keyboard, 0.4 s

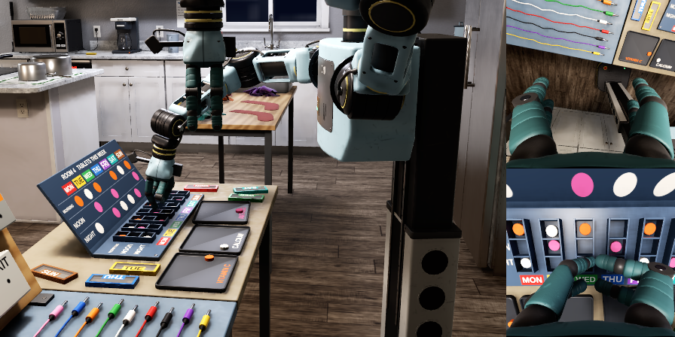R -260 509 1512, -20 98 3, 14 0 99, 0, tips 1 0 133, 19 13 106, -19 13 105, -19 -13 105. L -77 172 963, 0 100 0, -4 0 100, 112, tips 19 66 131, 19 -66 131, -19 -66 131, -19 66 131. Base. Camera 572, 0 26 96, 100 1 0

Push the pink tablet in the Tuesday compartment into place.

R> a20 f7 s47 L> s1
